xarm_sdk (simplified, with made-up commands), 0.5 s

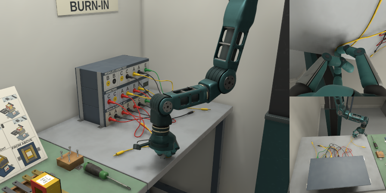R 237 247 860, 13 -53 -84, 21 -81 55, 11, tips 0 30 106, 6 3 147, -5 3 146. Base. Camera -256 1079 1441, 55 -77 -34, -82 -58 -1
arm.set_servo_cartesian([236.6, 246.8, 859.6, 146.9, 0.2, 14.5])
arm.set_gripper_position(65)
arm.move_thumb(0.0, 29.6, 106.0)
arm.move_index(5.6, 3.2, 146.7)
arm.move_middle(-5.1, 2.9, 146.1)
base.move(0.0, 0.0, 0.0)

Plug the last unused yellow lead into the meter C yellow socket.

arm.set_servo_cartesian([232.8, 286.3, 860.1, 149.7, 0.3, 17.7])
arm.set_gripper_position(111)
arm.move_thumb(0.0, 29.5, 106.1)
arm.move_index(-10.4, -5.9, 134.3)
arm.move_middle(10.5, -6.0, 134.0)
base.move(0.2, 0.0, 0.0)
